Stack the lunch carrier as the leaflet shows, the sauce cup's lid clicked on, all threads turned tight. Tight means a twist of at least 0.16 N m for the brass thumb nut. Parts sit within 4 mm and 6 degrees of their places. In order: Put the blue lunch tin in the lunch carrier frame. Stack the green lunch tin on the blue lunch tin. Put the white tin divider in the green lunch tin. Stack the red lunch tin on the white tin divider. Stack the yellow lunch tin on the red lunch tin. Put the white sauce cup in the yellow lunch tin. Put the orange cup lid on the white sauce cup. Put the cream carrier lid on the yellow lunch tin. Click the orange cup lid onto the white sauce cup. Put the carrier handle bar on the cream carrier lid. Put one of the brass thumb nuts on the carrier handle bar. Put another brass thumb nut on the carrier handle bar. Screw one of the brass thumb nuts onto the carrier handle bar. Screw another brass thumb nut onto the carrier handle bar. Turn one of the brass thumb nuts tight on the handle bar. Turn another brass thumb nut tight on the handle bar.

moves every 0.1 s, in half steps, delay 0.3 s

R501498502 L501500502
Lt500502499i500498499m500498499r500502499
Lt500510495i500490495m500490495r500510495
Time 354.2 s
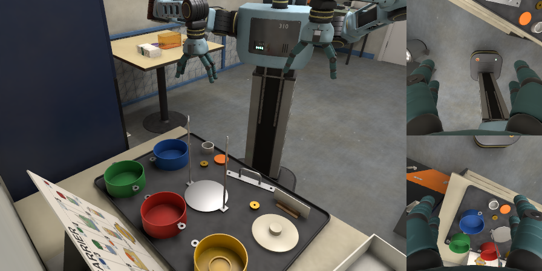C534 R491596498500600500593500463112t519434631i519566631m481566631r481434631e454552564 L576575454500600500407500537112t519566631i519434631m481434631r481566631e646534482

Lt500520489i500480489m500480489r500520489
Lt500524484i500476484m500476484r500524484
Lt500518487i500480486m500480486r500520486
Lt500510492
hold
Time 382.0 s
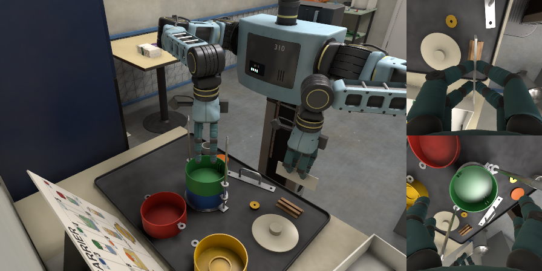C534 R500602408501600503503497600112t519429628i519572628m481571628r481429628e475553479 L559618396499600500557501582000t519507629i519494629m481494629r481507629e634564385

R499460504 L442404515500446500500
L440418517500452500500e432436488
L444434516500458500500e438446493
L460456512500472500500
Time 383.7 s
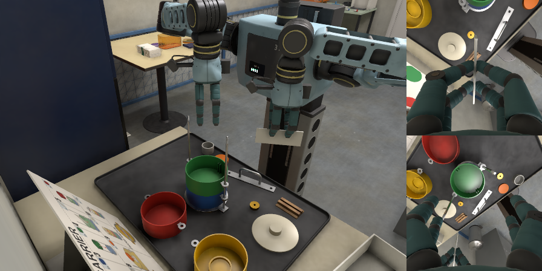C534 R501585417501600502494498600098t519444631i519557631m481557631r481442631e470546487 L544594399500600500512500599000t519508629i519494629m481494629r481507629e617548380

R505564632501470497500t500512500i500488500m500489500r500512500 L392444526500458500500t500491496
R505574628501470497500t500512500i500488500m500489500r500512500 L382440527500436500500e382438526
R505584619499470498500t500511500i500488500m500489500r500512500 L377442529500422500500e379440537
R506596611500470500500t500505500i500495500m500490500r500510500 L373448531500412500500e378446546
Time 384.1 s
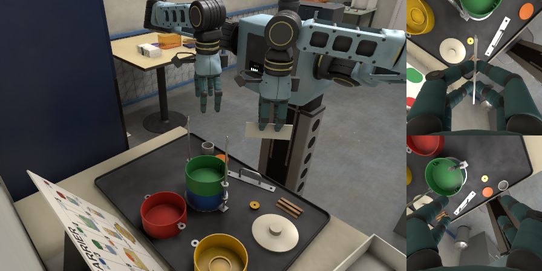C534 R501592439500600501477499597064t519461631i519541631m481542631r481458631e459549502 L532587402500600500503500600000t519508629i519494629m481493630r481507630e604542381

R505608596500470500500t500503500i500495500m500495500r500505500 L373474531501410502500e380462550
R505618579502470499500i500498500 L379504529501410502500e389480546
R505626560502470499500t500506499i500492499m500494499r500506499 L409552520501426502500e417502530
R505632545500470500500t500501500i500499500m500499500r500501500 L447594513501444502500
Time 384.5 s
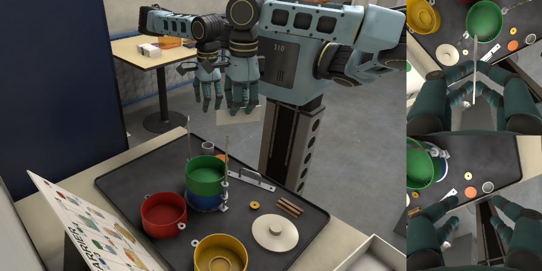C534 R501604455500600500463500593046t519470631i519532631m481532631r481469631e453556515 L515580405501600501466499594000t519508629i519494629m481493630r481507630e585533387

R506636528498470501500i500499500m500499500r500501500 L476624504
R506634517498472501500 L494636502
R505618509498476501500 L502638499
R504596505498484501500 L503632501
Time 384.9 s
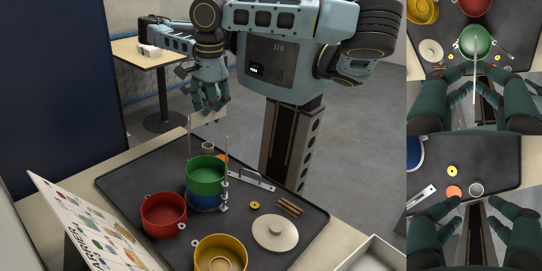C534 R501627465500600501447499585040t519472631i519528631m481529631r481472631e451566521 L500590408501600502432499573000t519508629i519494629m481493630r481507630e575535390

R503562503498490501500 L503614501500498500500e485538488
R503534503 L503590503
L505556502
hold
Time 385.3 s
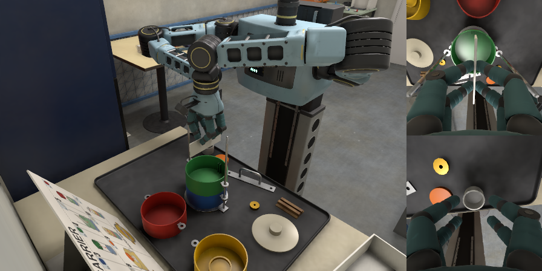C534 R502643465500600500439500579041t519472631i519528631m481529631r481472631e451574521 L500609408500600502430499572000t519508629i519494629m481493630r481507630e572543387

L503510501
hold
R500498500
hold
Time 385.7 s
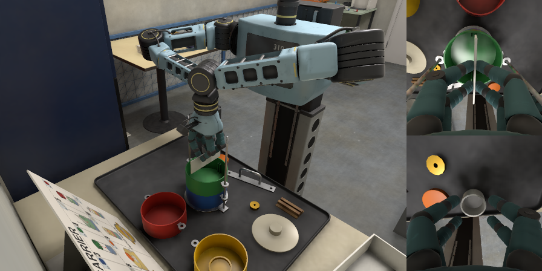C534 R502646466500600500437500578041t519472631i519528631m481529631r481472631e451575521 L500618408501600502430499571000t519508629i519494629m481493630r481507630e571545386

hold
hold
R502500499 L502498499
R503500497 L504498499
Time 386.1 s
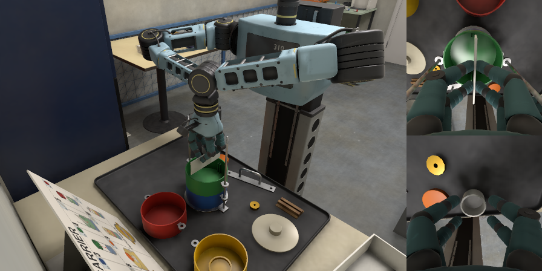C534 R502646466500600500438500578041t519472631i519528631m481529631r481472631e451575521 L500618408501600502430499571000t519508629i519494629m481493630r481507630e571545386

hold
hold
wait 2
L503502501
L503506501498500501500
